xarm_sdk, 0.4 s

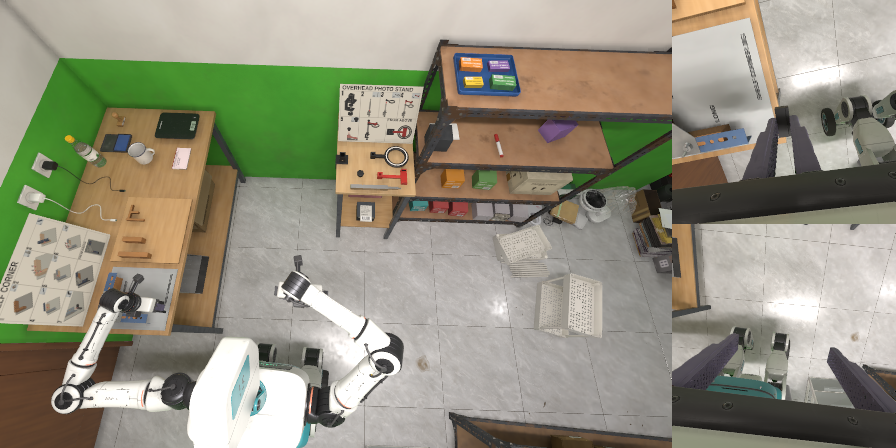R 371 -120 349, 0 0 -100, 0 -100 0, 128. L 302 475 155, 0 0 -100, -1 -100 0, 18. Base. Camera 252 -226 1425, 35 2 -94, 9 -100 1
right.set_servo_cartesian([370.5, -119.7, 349.3, 179.9, 0.0, 0.0])
right.set_gripper_position(850)
left.set_servo_cartesian([302.2, 474.5, 154.7, 179.8, -0.2, -0.5])
left.set_gripper_position(118)
base.move(0.0, 0.0, 0.0)

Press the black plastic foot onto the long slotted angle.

right.set_servo_cartesian([370.5, -120.9, 349.1, 180.0, 0.0, 0.0])
left.set_servo_cartesian([303.5, 473.6, 154.7, 179.9, -0.1, -0.5])
left.set_gripper_position(0)
base.move(-14.4, -0.2, 4.6)
